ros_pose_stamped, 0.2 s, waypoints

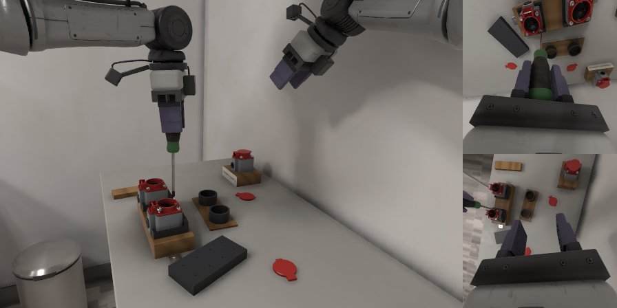R 293 -175 346, 29 60 -74, 91 -42 1, 50. L 141 16 253, 3 -6 -100, 93 36 0, 29. Base. Camera -353 -271 372, 91 30 -30, 33 -94 4
right_pose: {position: {x: 0.2934, y: -0.1755, z: 0.3458}, orientation: {x: -0.787, y: -0.502, z: -0.303, w: 0.190}}
right_gripper: {position: 0.0498}
left_pose: {position: {x: 0.1413, y: 0.0162, z: 0.2529}, orientation: {x: 0.566, y: 0.824, z: -0.017, w: 0.027}}
left_gripper: {position: 0.0288}
base: {forward: 0.0000, left: 0.0000, turn_left: 0.000}

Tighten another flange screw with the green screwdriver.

right_pose: {position: {x: 0.2936, y: -0.1757, z: 0.3459}, orientation: {x: -0.787, y: -0.502, z: -0.303, w: 0.190}}
left_pose: {position: {x: 0.1418, y: 0.0153, z: 0.2512}, orientation: {x: 0.571, y: 0.821, z: -0.019, w: 0.029}}
left_gripper: {position: 0.0000}
base: {forward: -0.0001, left: -0.0002, turn_left: 0.000}
